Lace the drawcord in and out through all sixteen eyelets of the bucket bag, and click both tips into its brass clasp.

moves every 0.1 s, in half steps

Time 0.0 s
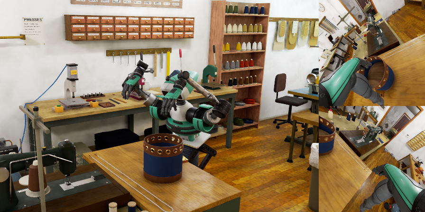C515 R459626794500600499435499424096t515488623i521606624m504606625r487607622l472604602e446623880 L516631719500600501565499576096t515512623i521394624m504394625r487393622l472396602e598634751

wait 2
R500502500
Re498492506 L500502500e507494500
Re498486509 Le512488501
Re499482512 Le513482502
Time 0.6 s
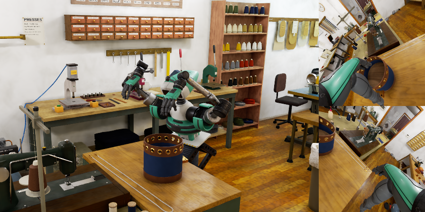C515 R459626794500600499435499424096t515488623i521606624m504606625r487607622l472604602e446621881 L516631719500600501565500576096t515512623i521394624m504394625r487393622l472396602e599632752

Re497482510 Le513484502
R498502499e498478513 L498502499e515478504
Re498474516 Le516476505
Re498472516 Le518474506
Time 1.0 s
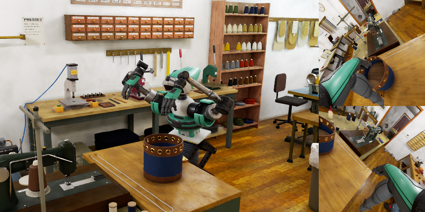C515 R459626794500600499435499424096t515488623i521606624m504606625r487607622l472604602e445617884 L516631719500600501565499576096t515512623i521394624m504394625r487393622l472396602e602628752

Re500470517 Le518472506
R502502501e500470517 Le518470506
Re499470514 Le518470506
Re501468516 Le518468506
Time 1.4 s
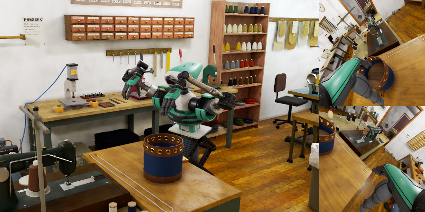C515 R459626794500600499435499424096t515488623i521606624m504606625r487607622l472604602e445610887 L516631719500600501565499576096t515512623i521394624m504394625r487393622l472396602e606622754

Re501468516 Le515470506
Re500470513 Le514470505
Re500470513 Le514470505
R502498501e502468511 Le512468507
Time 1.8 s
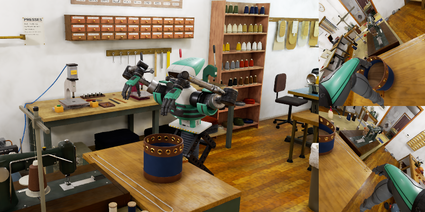C515 R459626794500600499435499424096t515488623i521606624m504606625r487607622l472604602e446603890 L516631719500600501565499576096t515512623i521394624m504394625r487393622l472396602e609615755

Re502470511 L501500498e512470507
Re500472510 Le511472506
Re501470508 L500498500e509470504
Re501468508 Le511468506
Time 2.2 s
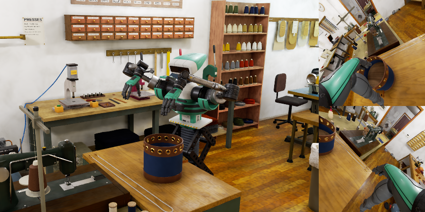C515 R459626794500600499435500424096t515488623i521606624m504606625r487607622l472604602e446597892 L516631719500600501565499576096t515512623i521394624m504394625r487393622l472396602e611608756

Re501472508 Le509470504
R499498502e501478506 L500498500e506478505
Re500486503 Le503486502
R500498500 L500498500
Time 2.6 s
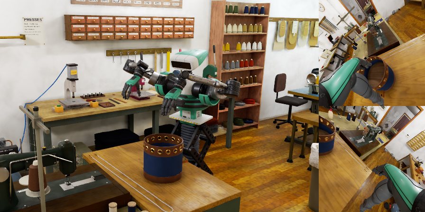C515 R459626794500600499435500424096t515488623i521606624m504606625r487607622l472604602e446592893 L517631719500600501565499576096t515512623i521394624m504394625r487393622l472396602e613603757

Re500492503 Le503492502
hold
hold
hold
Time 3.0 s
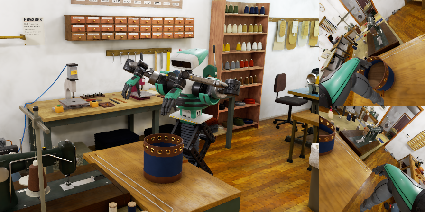C515 R459626794500600499435500424096t515488623i521606624m504606625r487607622l472604602e446591894 L517631719500600501565499576096t515512623i521394624m504394625r487393622l472396602e613602757

hold
L500496500
B501503500
B504511500
B508520500
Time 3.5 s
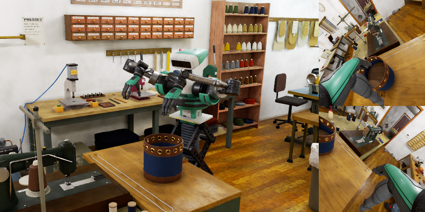C515 R459626794500600499435499424096t515488623i521606624m504606625r487607622l472604602e447591892 L517631718500600500565500576096t515512623i521394624m504394625r487393622l472396602e614602756

B511529501
B514538501
B517545501
B519551501
